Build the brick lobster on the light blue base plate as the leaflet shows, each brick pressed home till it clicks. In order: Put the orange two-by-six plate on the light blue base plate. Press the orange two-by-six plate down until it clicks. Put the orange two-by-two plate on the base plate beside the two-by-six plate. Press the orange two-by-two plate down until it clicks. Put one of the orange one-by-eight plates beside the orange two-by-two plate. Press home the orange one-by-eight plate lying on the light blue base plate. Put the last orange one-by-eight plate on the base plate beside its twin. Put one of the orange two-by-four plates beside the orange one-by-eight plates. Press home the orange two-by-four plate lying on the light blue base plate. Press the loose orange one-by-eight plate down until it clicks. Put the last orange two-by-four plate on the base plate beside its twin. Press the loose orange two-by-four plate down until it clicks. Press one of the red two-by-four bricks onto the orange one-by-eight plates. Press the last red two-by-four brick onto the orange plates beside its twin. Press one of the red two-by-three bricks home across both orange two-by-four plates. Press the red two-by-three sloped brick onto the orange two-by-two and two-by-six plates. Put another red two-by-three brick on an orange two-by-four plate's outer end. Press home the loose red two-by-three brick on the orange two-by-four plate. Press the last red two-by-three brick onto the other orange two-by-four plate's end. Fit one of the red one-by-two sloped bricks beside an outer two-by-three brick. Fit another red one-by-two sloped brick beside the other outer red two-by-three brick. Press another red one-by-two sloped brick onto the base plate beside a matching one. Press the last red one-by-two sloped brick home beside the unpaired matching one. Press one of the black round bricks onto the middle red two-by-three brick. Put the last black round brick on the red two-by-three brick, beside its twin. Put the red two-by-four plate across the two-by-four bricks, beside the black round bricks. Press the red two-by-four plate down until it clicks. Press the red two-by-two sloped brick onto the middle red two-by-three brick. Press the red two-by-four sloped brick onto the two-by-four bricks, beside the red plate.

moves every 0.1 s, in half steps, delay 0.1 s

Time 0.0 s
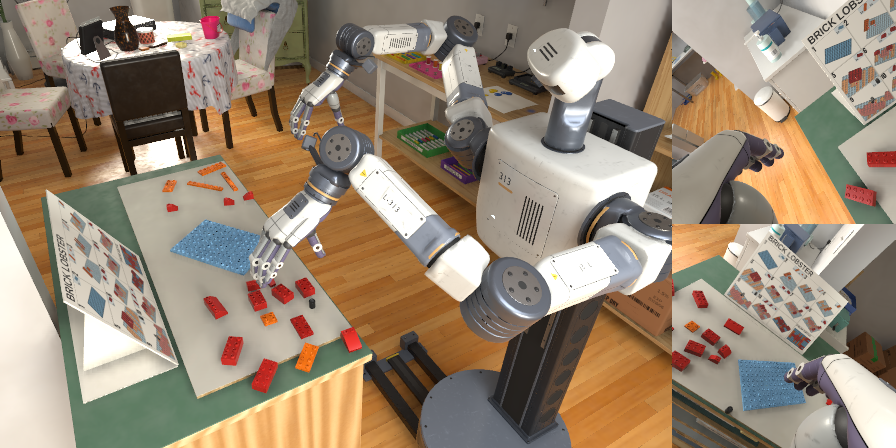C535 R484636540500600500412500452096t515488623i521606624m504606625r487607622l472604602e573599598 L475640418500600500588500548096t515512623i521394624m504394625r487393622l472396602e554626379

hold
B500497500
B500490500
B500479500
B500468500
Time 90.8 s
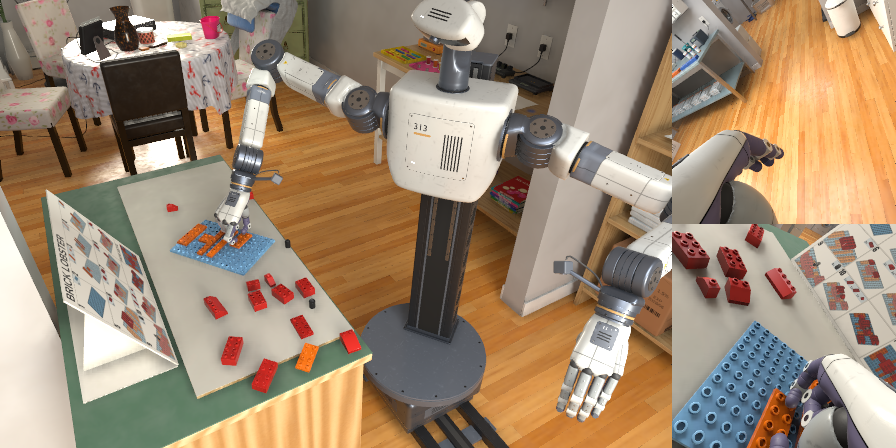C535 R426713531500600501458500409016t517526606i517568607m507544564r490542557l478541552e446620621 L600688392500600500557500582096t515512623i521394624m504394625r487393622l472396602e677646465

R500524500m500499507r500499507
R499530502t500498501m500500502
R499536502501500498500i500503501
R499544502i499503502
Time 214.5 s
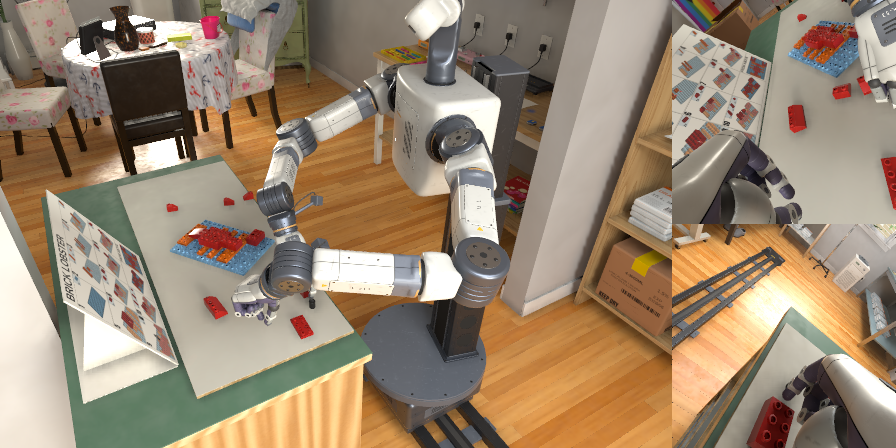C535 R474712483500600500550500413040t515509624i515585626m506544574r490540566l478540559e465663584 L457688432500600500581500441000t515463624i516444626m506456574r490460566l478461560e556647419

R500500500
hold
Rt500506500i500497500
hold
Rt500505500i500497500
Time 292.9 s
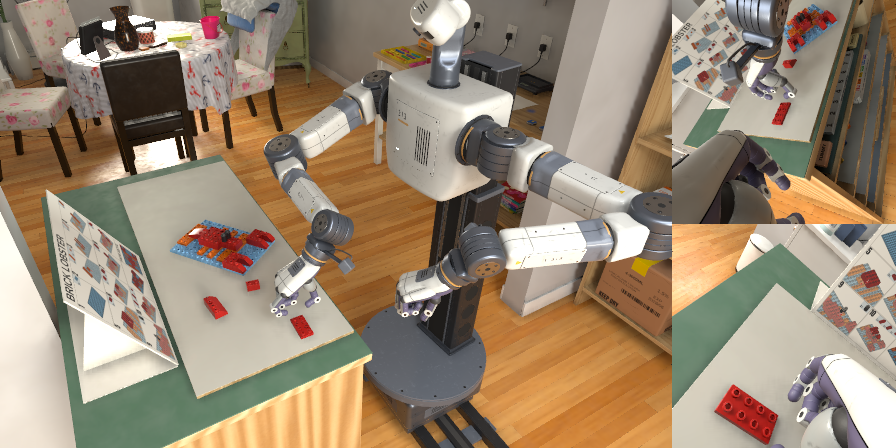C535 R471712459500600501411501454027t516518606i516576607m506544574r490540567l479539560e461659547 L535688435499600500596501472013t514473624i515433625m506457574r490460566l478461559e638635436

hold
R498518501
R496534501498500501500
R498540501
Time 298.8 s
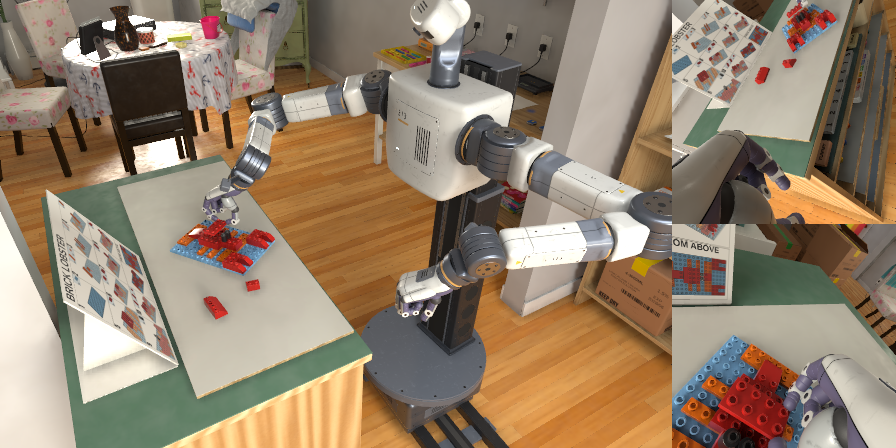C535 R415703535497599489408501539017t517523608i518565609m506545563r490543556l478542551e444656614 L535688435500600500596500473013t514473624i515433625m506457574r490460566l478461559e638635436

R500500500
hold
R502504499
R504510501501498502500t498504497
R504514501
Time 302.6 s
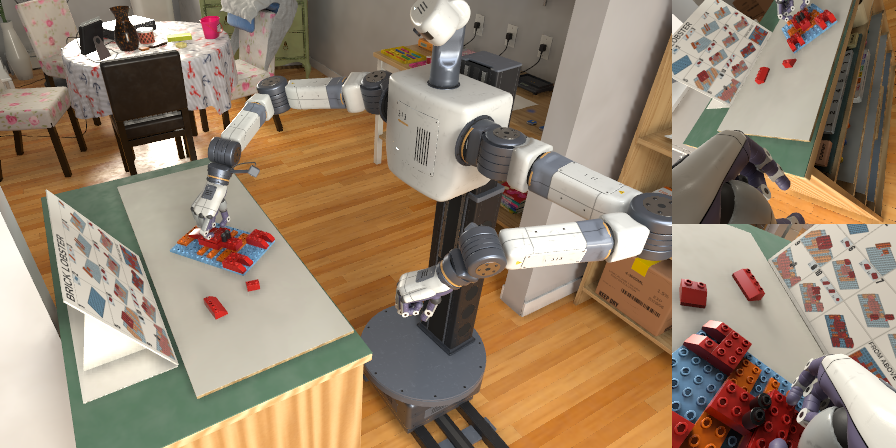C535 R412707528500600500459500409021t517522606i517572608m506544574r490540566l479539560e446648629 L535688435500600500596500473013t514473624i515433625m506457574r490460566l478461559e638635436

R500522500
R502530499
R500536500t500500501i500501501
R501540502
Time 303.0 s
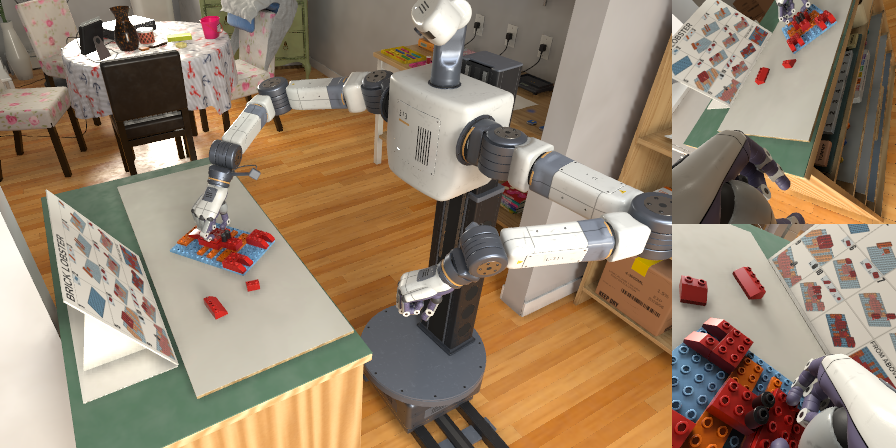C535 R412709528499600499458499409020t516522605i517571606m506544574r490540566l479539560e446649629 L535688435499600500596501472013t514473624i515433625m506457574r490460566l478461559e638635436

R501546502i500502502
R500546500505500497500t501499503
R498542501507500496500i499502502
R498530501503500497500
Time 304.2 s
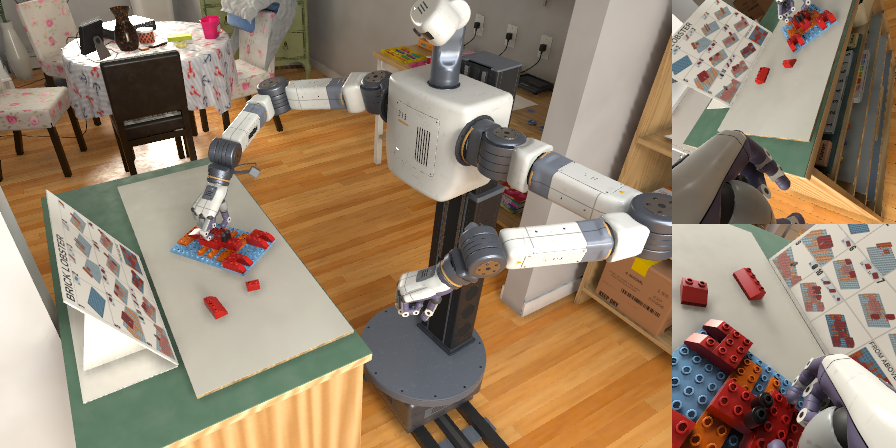C535 R412707528500600500459500409023t517521607i516573608m506544574r490540566l479539560e446649629 L535688435500600500596500473013t514473624i515433625m506457574r490460566l478461559e638635436

R500482500i500499500 L484508509500496500500t501511500i500490500
R502464506500494500500 L464514520500492500500
R501448527500478500500 L435514536499486498500
R502440547500464500500 L408514550499482498500
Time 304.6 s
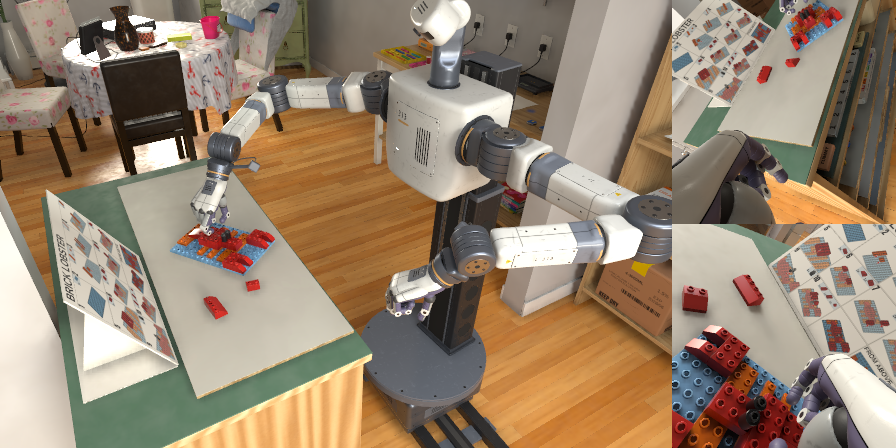C535 R413702529500600500462500408021t517522607i517572608m506544574r490540566l479539560e446648630 L529690438500600500597500476027t515483624i515424625m506457574r490460566l478461559e635635434

R505446557500460500500 L391512558500478500500
R504456553499464498500 L388510561501478502500e377500450
R504466536499476498500 L388510561499478502500
R501474518 L388510559498476501500
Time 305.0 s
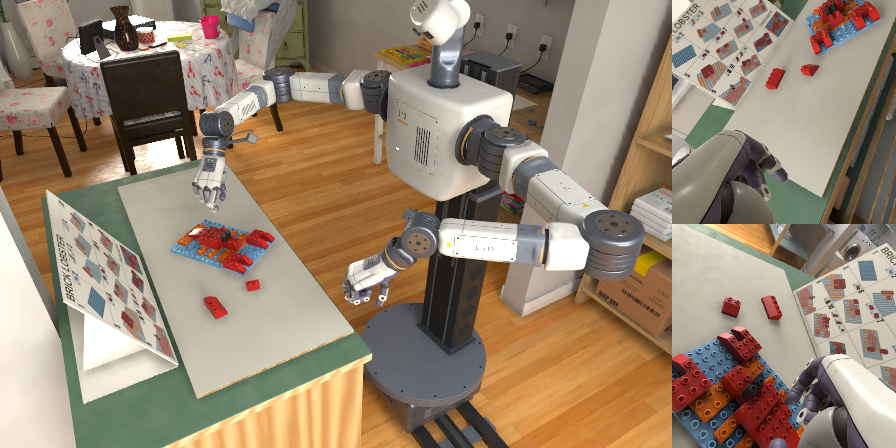C535 R414691540500600500487500401021t517522607i517572608m506544574r490540566l479539560e449644638 L507693450501600500600499491029t515484624i515423625m506457574r490460566l478461559e613636424

R502486506 L388512559500476500500
L388510559501478502500
L388512561501478502500e352514513
R501500502500498500500 L388512561498478501500e353510525
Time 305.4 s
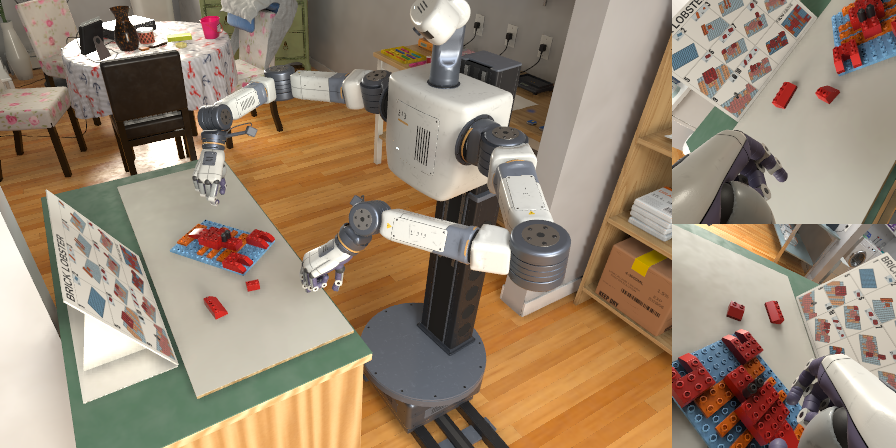C535 R414689541500600500489500401021t517522607i517572608m506544574r490540566l479539560e450642639 L483695463500600500600500508029t515484624i515423625m506457574r490460566l478461559e582638420

L389514559498478501500e361512537
R498502501500500500500 L391518558500480500500e368516550
L393520556500482500500e381516557
R500500500 L399524554499484502500
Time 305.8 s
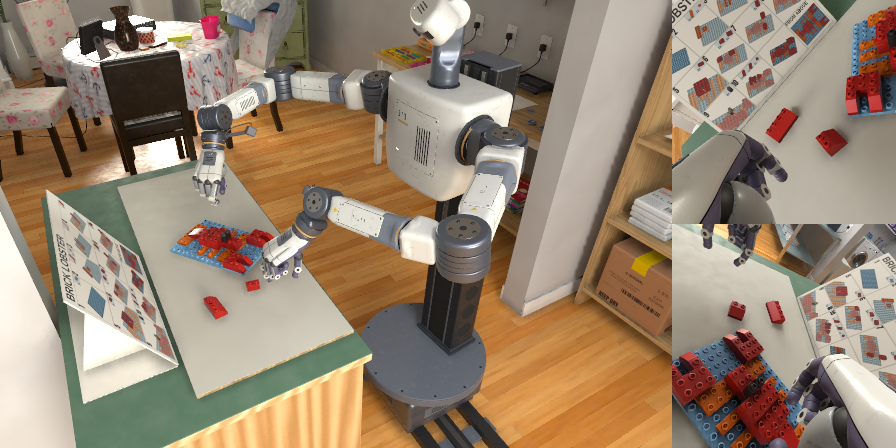C535 R414689542500600500490500400021t517522607i517572608m506544574r490540566l479539560e450643639 L459698476501600500597499523029t515484624i515423625m506457574r490460566l478461559e551641428

L417528545499488502500
L437530534500492500500
L458528520
L478526510
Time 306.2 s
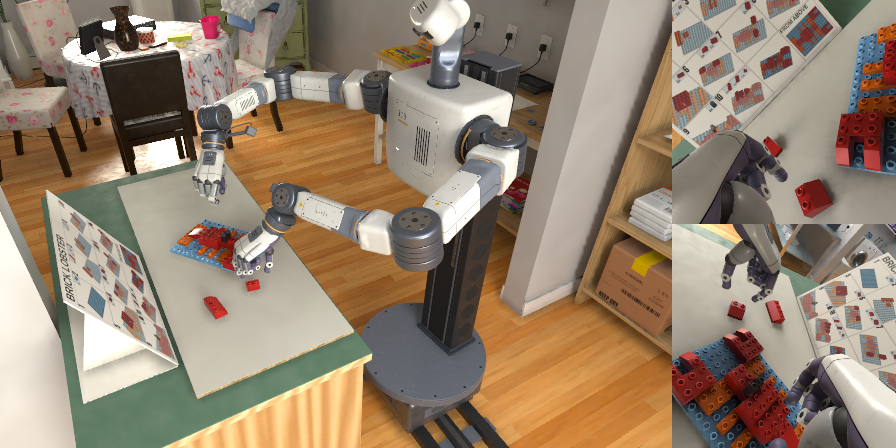C535 R414689542500600500490500400021t517522607i517572608m506544574r490540566l479539560e450643639 L443704486501600500595499531029t515484624i515423625m506457574r490460566l478461559e533646441

L492516502499498502500
L498506501
hold
hold
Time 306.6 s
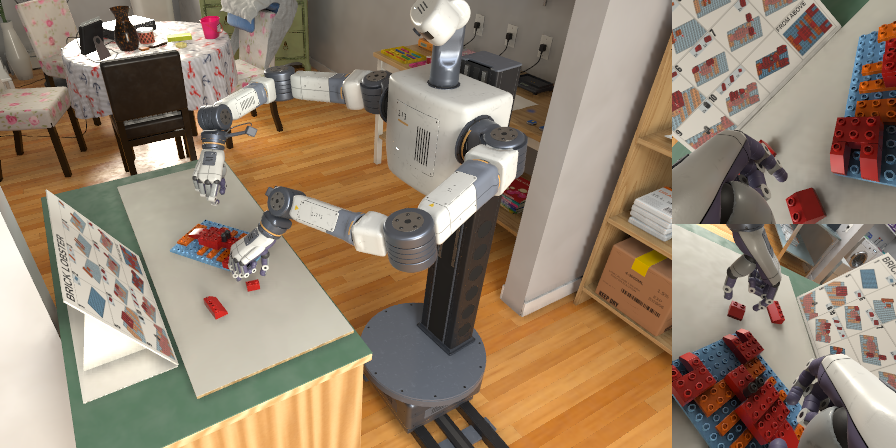C535 R414689542500600500490500400021t517522607i517572608m506544574r490540566l479539560e450643639 L441707487500600500595500532029t515484624i515423625m506457574r490460566l478461559e530648444

L502514499
L504528499
L503532497e501510502
L501526498
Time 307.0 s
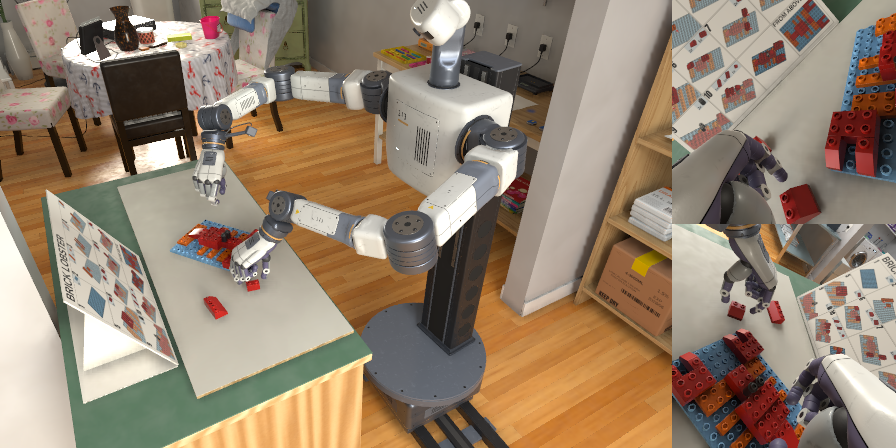C535 R414689542500600500490500400021t517522607i517572608m506544574r490540566l479539560e450643639 L441711486500600500595500532029t515484624i515423625m506457574r490460566l478461559e530650444

L500514500
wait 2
L500500500
hold
Lt500495500i500504500
hold
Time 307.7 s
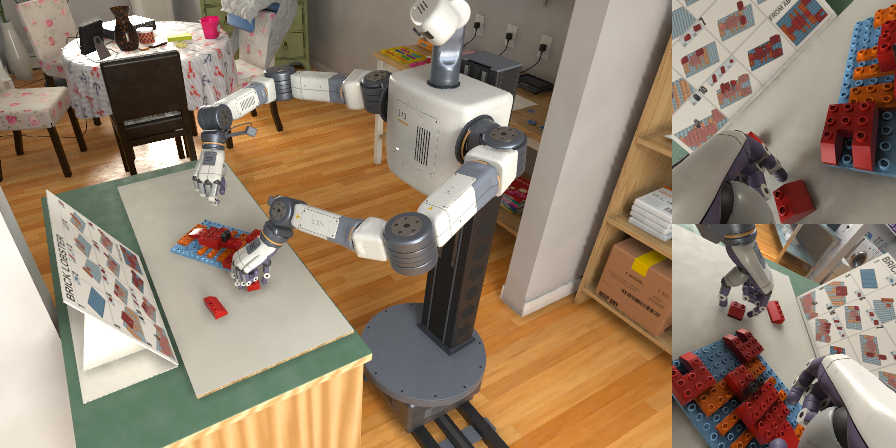C535 R414689542500600500490500400021t517522607i517572608m506544574r490540566l479539560e450643639 L441713486500600500595500532028t515483624i515423625m506457574r490460566l478461559e530651444

Lt500495500i500504500
Lt500496500i500504500
Lt500496500i500504500
Li500504500
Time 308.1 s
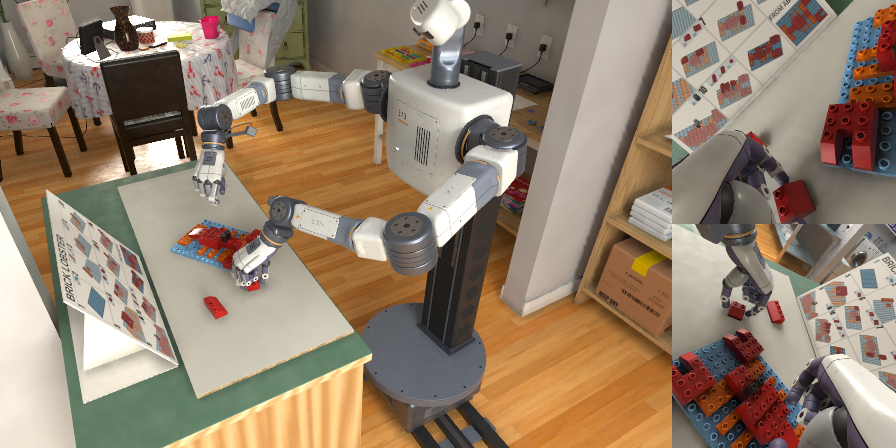C535 R414689542500600500490500400021t517522607i517572608m506544574r490540566l479539560e450643639 L441713486500600500595500532020t516477624i515428625m506457574r490460566l478461559e530651444

Lt500496500i500504500
Li500504500
Lt499500500i500501500
Lt500493498i501507498m500500499r500500499l501500499
Lt501486496i502514496m500500497r500500497l501500497
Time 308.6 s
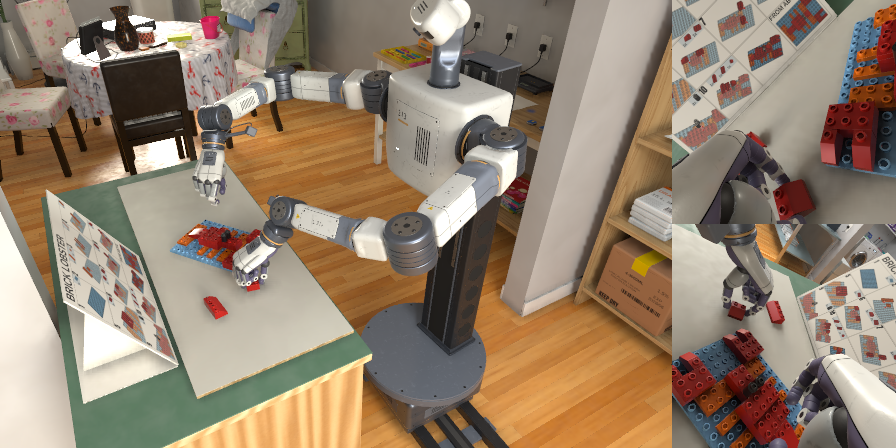C535 R414689542500600500490500400021t517522607i517572608m506544574r490540566l479539560e450643639 L441713486500600500595500532016t515475625i515431626m506457574r490460566l478461559e530651444

Lt502482495i502517495
L500492500m500500497r500500497l501499497
L500478500i502517495m500500497r500500497
L500458500m500500497l501499498
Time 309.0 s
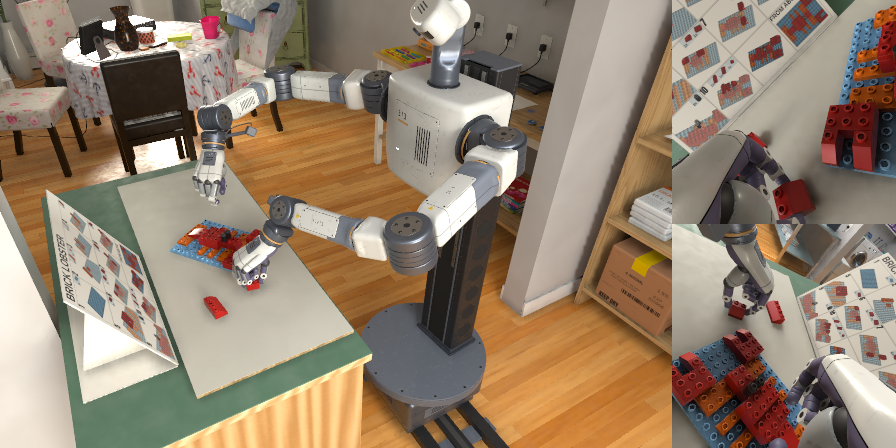C535 R414689542500600500490500400021t517522607i517572608m506544574r490540566l479539560e450643639 L441712486500600500595500532014t515473624i516432625m506456570r490460562l479461556e530650444

L500440500502500499500t501483495m500500497r500500497l500500498
L500432500
L500438500m500500497r500499497l500500498e500462494
L500450500
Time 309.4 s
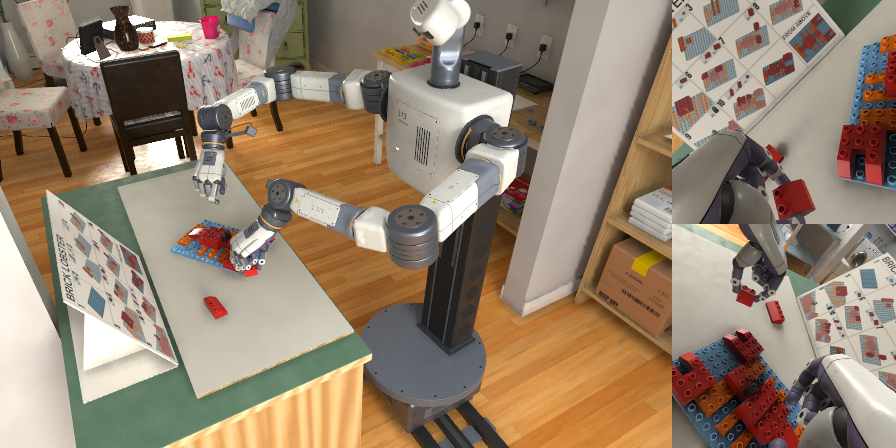C535 R414689542500600500490500400021t517522607i517572608m506544574r490540566l479539560e450643639 L442700486500600500595500532014t515473624i516432625m506456567r490460559l479460553e531645442

L498466501m500500497l500499498
L500480500
L500492500t502483495m500499498r500499499l500499499
hold
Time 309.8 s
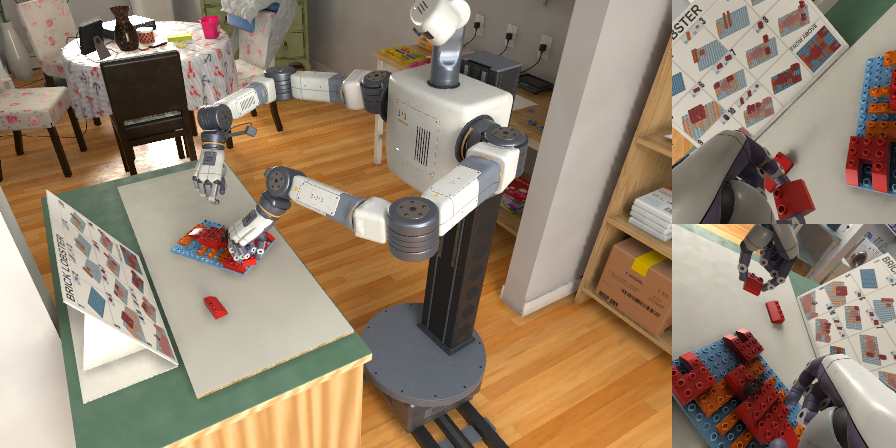C535 R414689542500600500490500400021t517522607i517572608m506544574r490540566l479539560e450643639 L441693486500600500595500532014t515473624i516432625m506456564r490459557l478459551e531640442

hold
Lr499499499l500499500 B500500496
B500500485
B500500469
B500500454
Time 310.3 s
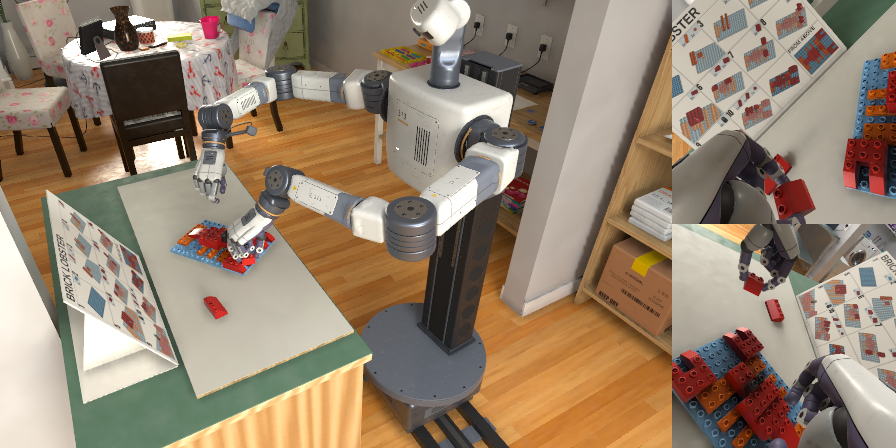C535 R414689544500600500488500401021t517522607i517572608m506544574r490540566l479539560e452643641 L440693488500600500595500530014t515473624i516432625m506455563r490458556l478458551e528640443

B500500441
B500500433
B500500429
B500500430
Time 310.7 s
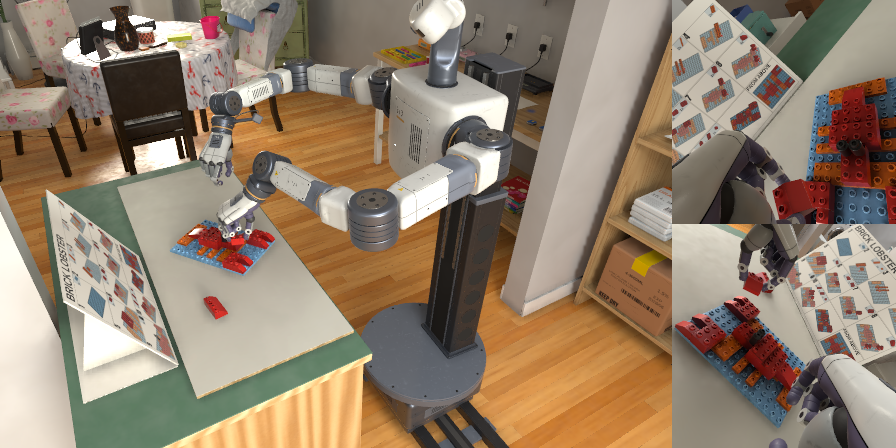C535 R413689570500600500472500404021t517522607i517572608m506544574r490540566l479539560e466643660 L430693511500600500599499514014t515473624i516432625m506455563r489457556l478458551e510640451

B500500434
B500500443
B500500455
B500500471
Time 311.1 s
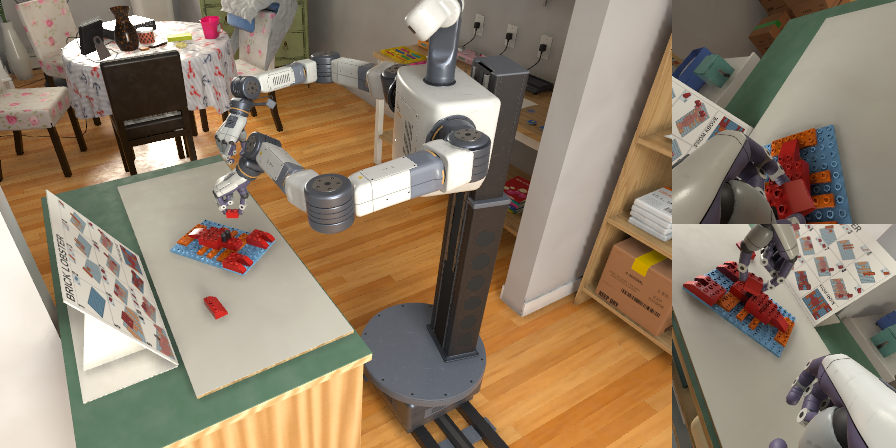C535 R418689601500600500454500411021t517522607i517572608m506544574r490540566l479539560e487643678 L423693539501600500600499494014t515473624i516432625m506455563r489457556l478458551e489640465

B500500487
hold
hold
hold
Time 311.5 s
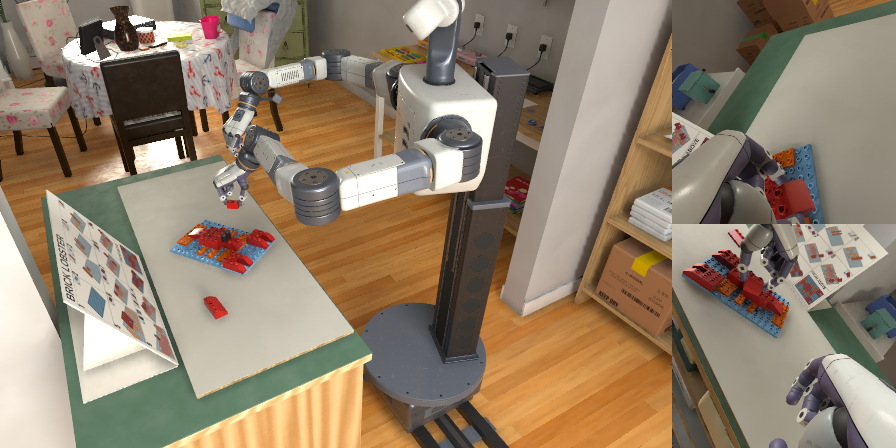C535 R420689609500600500449500414021t517522607i517572608m506544574r490540566l479539560e494643682 L422693547500600500599500489014t515473624i516432625m506455563r489457556l478458551e484640470

hold
L500498494500522500500
L502498483500546500500
L502498470500564500500
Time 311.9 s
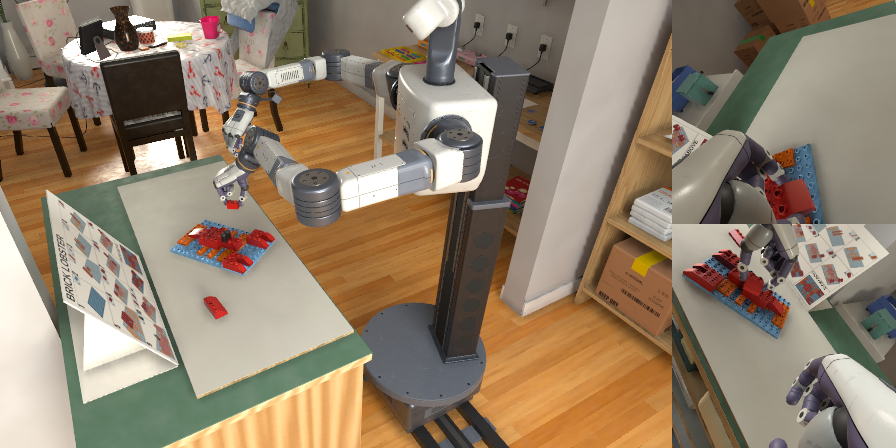C535 R420689609500600500450500414021t517522607i517572608m506544574r490540566l479539560e493643682 L422693547500600500599500483014t515473624i516432625m506455563r489457556l478458551e485640468

L504498468501574502500
L504498468501578502500
L504500468501578502500
L502502468502578499500
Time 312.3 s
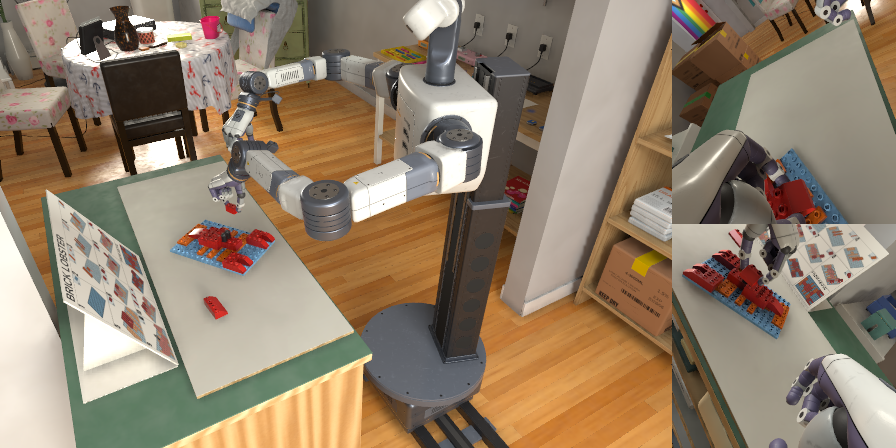C535 R420689609500600500450500414021t517522607i517572608m506544574r490540566l479539560e494643682 L423693540500600499577500437014t515473624i516432625m506455563r489457556l478458551e490641459

L502502468502578499500
L501504467501580502500
L503504466501582502500
L505506465500584500500e479510539
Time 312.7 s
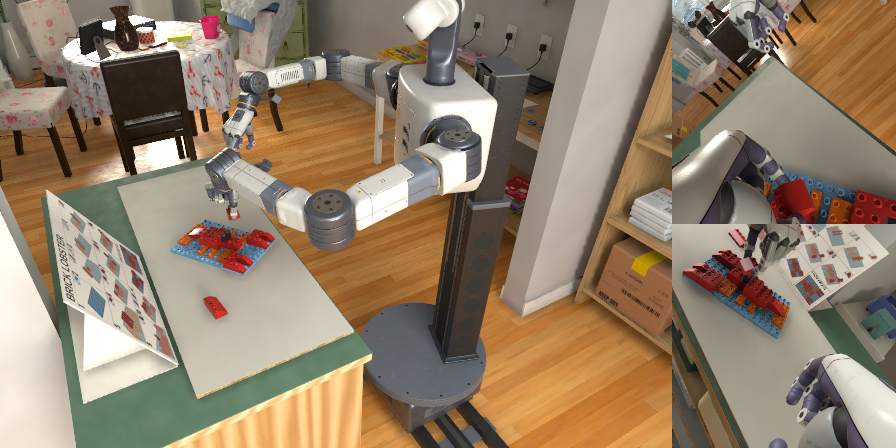C535 R420689609500600500450500414021t517522607i517572608m506544574r490540566l479539560e494643682 L423693534499600500531501405014t515473624i516432625m506455563r489457556l478458551e491647458

L505508465502582499500e472500549
L503510466501570502500
L502512470501556502500
L503518479498534501500
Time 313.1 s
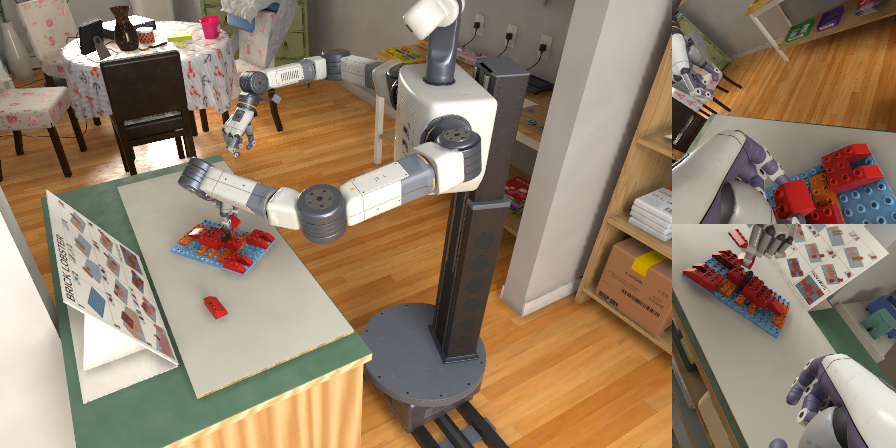C535 R420689609500600500450500414021t517522607i517572608m506544574r490540566l479539560e494643682 L424695526499600503474502403014t515473624i516432625m506455563r489457556l478458551e487648467

L501522487498516499500
L500518494
hold
hold
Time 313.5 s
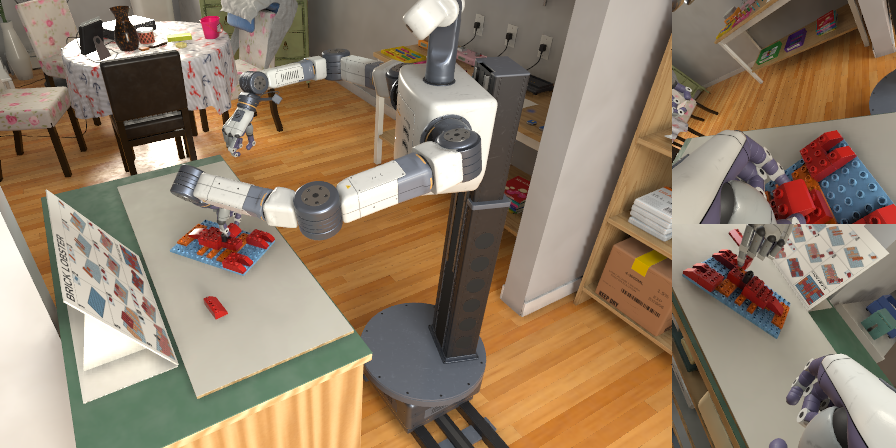C535 R420689609500600500450500414021t517522607i517572608m506544574r490540566l479539560e494643682 L424699523499600502459502409014t515473624i516432625m506455563r489457556l478458551e485649471

hold
hold
L500504500
L498510501498500499500
L498514501
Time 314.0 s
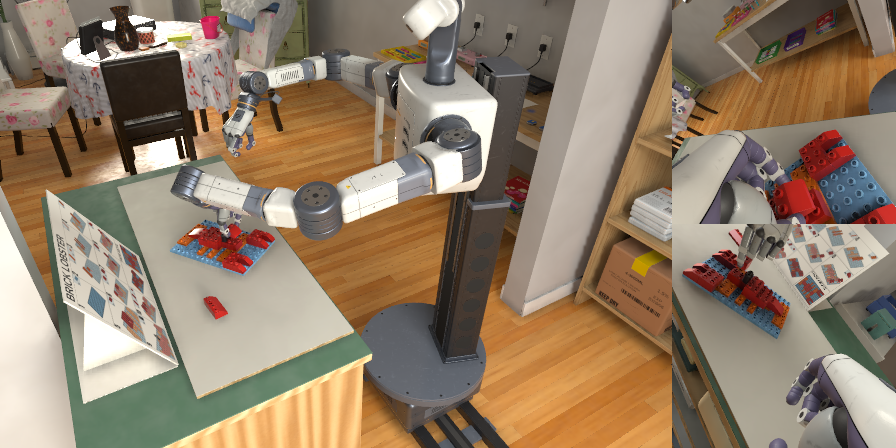C535 R420689609500600500450500414021t517522607i517572608m506544574r490540566l479539560e494643682 L424699523499600502459501409014t515473624i516432625m506455563r489457556l478458551e485650471

L500514500
L500514500
L500514500
L498510501
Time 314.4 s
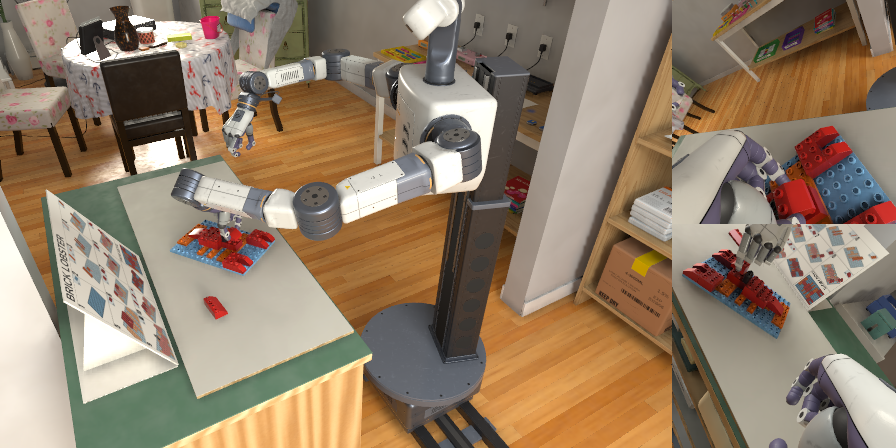C535 R420689609500600500450500414021t517522607i517572608m506544574r490540566l479539560e494643682 L424702523500600501459501409014t515473624i516432625m506455563r489457556l478458551e485651472

L498506501
L498504501
L498506501
L500506500
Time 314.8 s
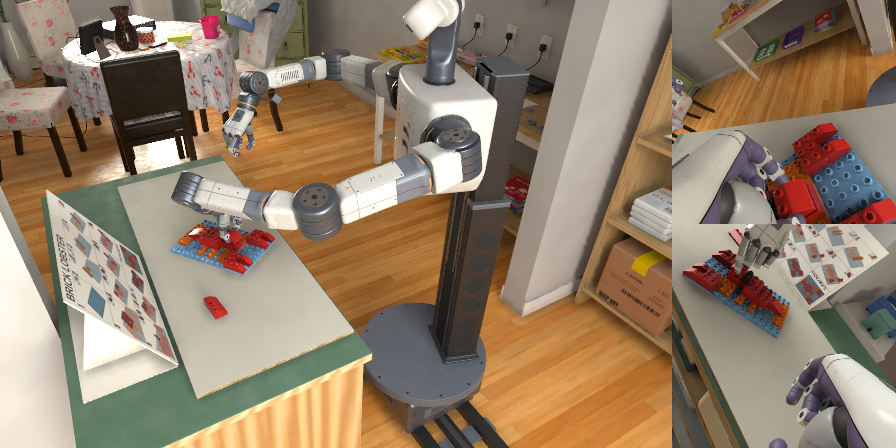C535 R420689609500600500450500414021t517522607i517572608m506544574r490540566l479539560e494643682 L424704523500600501459501409014t515473624i516432625m506455563r489457556l478458551e485652473

L501504502
L500502500t503483496r500499500
hold
hold
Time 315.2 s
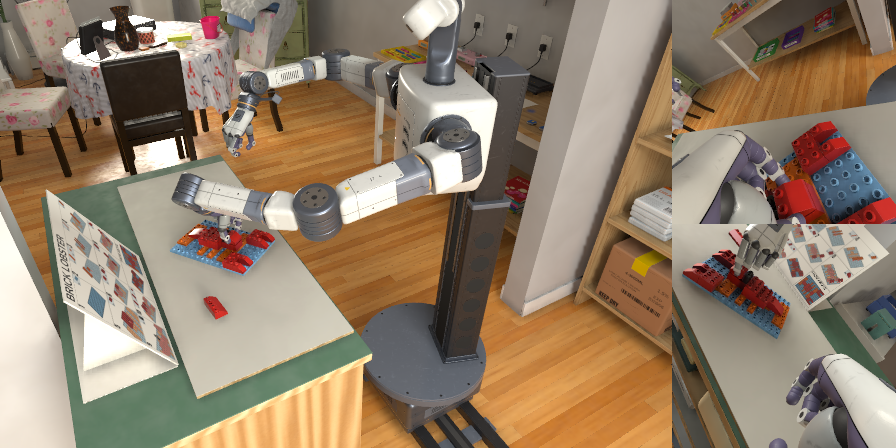C535 R420689609500600500450500414021t517522607i517572608m506544574r490540566l479539560e494643682 L424704523500600501459501409014t516473624i516432625m506455563r489457556l478458551e485652473

L500508500t502477492i503523492
L500514500t502475491i503525491
L500518500i504525491
L500524500
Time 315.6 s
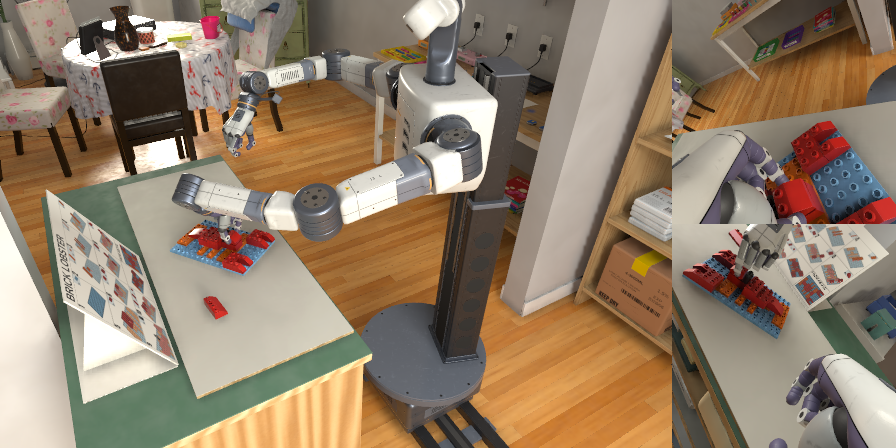C535 R420688609500600500450500414021t517522607i517572608m506544574r490540566l479539560e494643682 L424705523500600501459501409014t516473624i515433625m506455563r490457556l478458551e485652473

L500528500
L500532500
L500534500498500499500
L499532498494500500500
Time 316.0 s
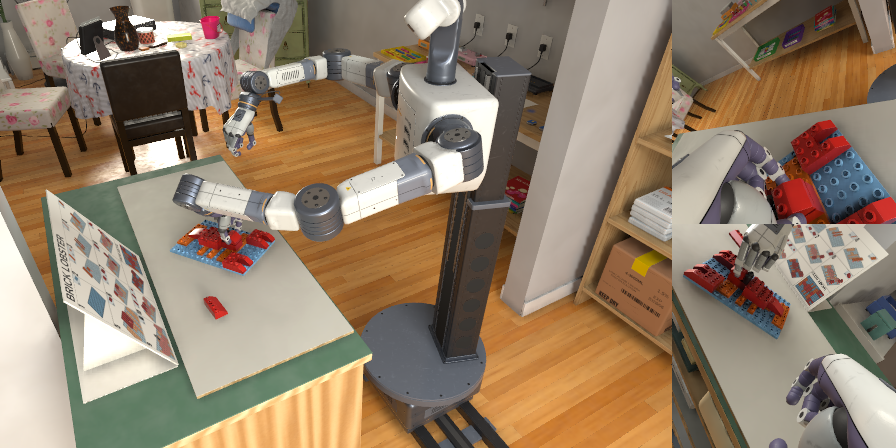C535 R421688609500600500450500414021t517522607i517572608m506544574r490540566l479539560e494643682 L424705524499600501459501409014t517473623i516433624m506455563r490457556l478458551e485653474

hold
L499528498
hold
hold
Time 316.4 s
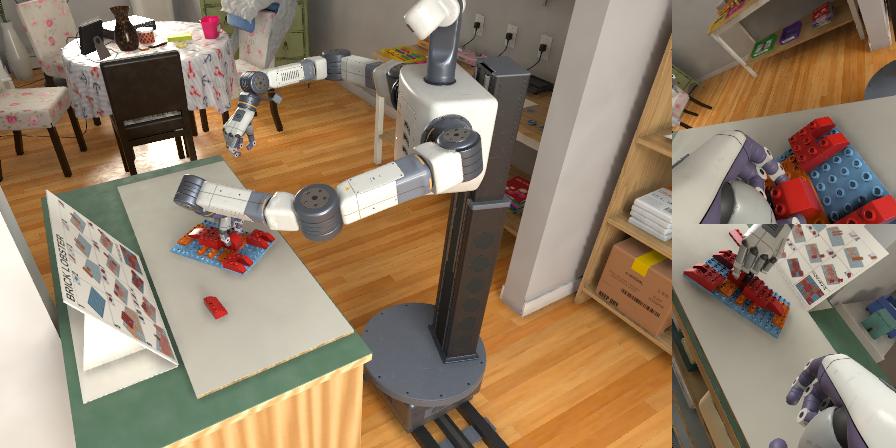C535 R420689609500600500450500414021t517522607i517572608m506544574r490540566l479539560e494643682 L423707524499600499459499409014t516474624i516434624m506455563r490457556l478458551e485653474

L501510498t501480495i502518495
L501502498t501493499i501506499
L501500498t500501500i500499500
L502496499t500503500i500497500e499490496
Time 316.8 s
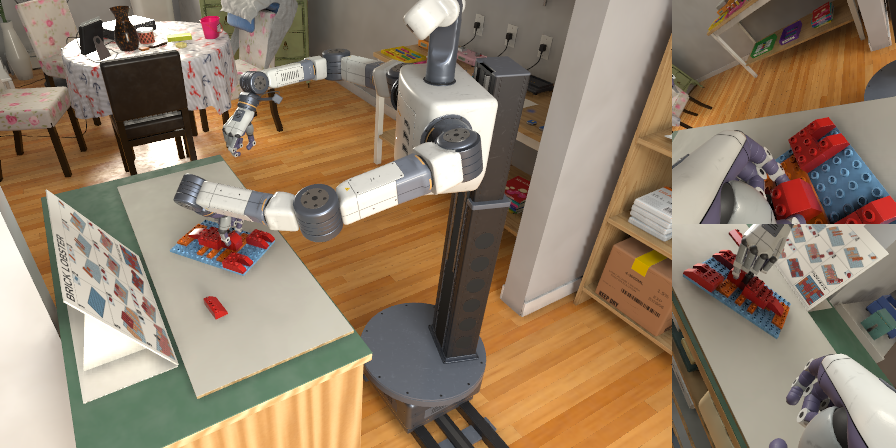C535 R420689609500600500450500414021t517522607i517572608m506544574r490540566l479539560e494643682 L424706524499600499459499409015t515474624i516433625m506455563r490457556l478458551e485653473

L502480499t500505500i500496500
L501460496500498500500t500518500i500482501m500501505r500502503l501502503
L499454473500484500500t500523500i499478501m500502507r500501503l500501503
L498460445500466500500t500517500m500501507r500502506l500501504
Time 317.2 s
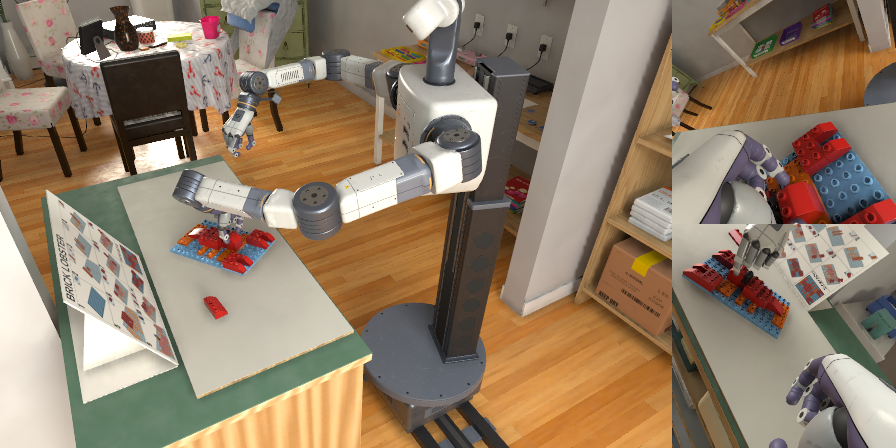C535 R420689609500600500450500414021t517522607i517572608m506544574r490540566l479539560e494643682 L424702523499600499460498408027t515482624i516424625m506456564r490457557l478459552e485650472

L498476407502446499500m500500506r500501503
L497488383502430499500m500499504r500500502e567498395
L498498370502424499500m500499503r500500502l501502503e576496397
L497504372502426499500e577492411
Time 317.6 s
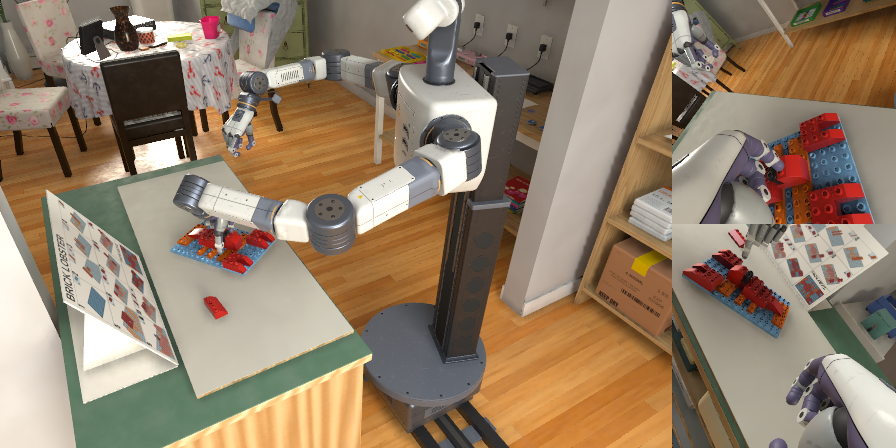C535 R420689609500600500450500414021t517522607i517572608m506544574r490540566l479539560e494643682 L423696506500600499496499400052t515499624i515408626m506457573r490459562l478460556e494649454

L498512376502430499500m500500501r500500502l501501503
L498518387500438500500r500500502
L499526403500452500500
L498530422501466502500
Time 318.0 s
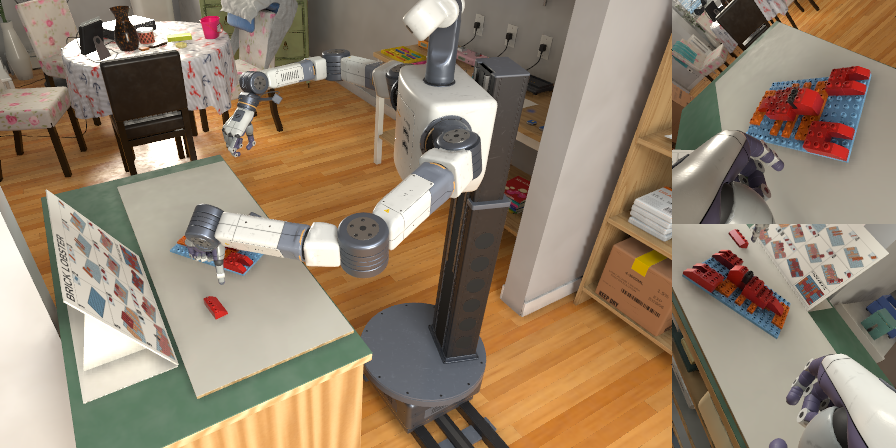C535 R420689609500600500450500414021t517522607i517572608m506544574r490540566l479539560e494643682 L422698479501600500546499411052t515499624i515408626m506456574r490459565l479461559e509648438

L498528453501482502500r500501501
L500528475
L500516492
L499506498
